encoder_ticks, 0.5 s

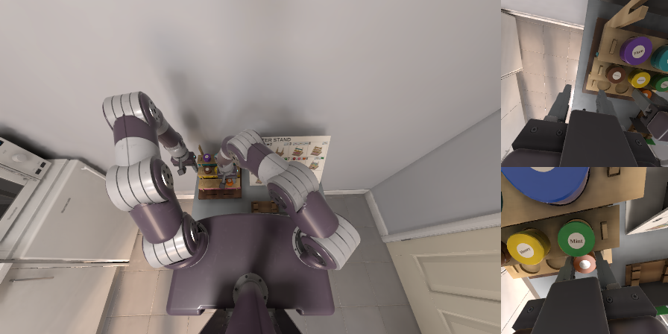R joints -42 61 23 69 -1 27 41, 401 116 95, 1 0 -100, 3 -100 0, 40. L joints 18 35 29 95 -1 20 -15, 419 305 187, 0 0 -100, 3 -100 0, 49. Torso joints 864. Base. Head 0 60. Camera 10 3 923, 50 0 -87, 0 -100 0
1571,2743,2311,2832,2041,2350,2510,40,2248,2448,2383,3134,2040,2275,1877,49,864,0,0,2048,2049,2730

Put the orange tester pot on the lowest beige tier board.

1570,2756,2311,2823,2041,2346,2511,35,2248,2448,2383,3134,2040,2275,1877,49,864,0,0,2048,2048,2730
